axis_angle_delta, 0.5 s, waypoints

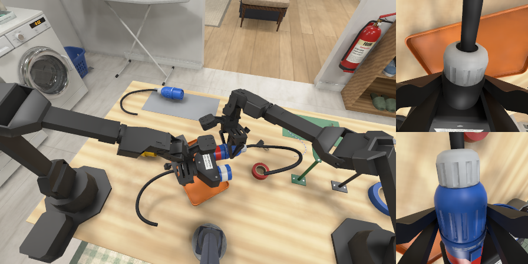R 282 -20 890, -41 -1 -91, -83 -39 39, 48. L 195 89 887, 20 -30 -93, 91 41 6, 38. Camera -87 15 1461, 60 12 -79, 20 -98 0

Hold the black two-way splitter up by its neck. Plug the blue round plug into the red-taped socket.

right position: -0.1 -0.2 -4.8; rotation: -0.62 0.08 0.78 0.3; gripper: 3.8
left position: -0.1 -0.1 -4.7; rotation: 0.83 -0.39 -0.40 0.6; gripper: 2.8
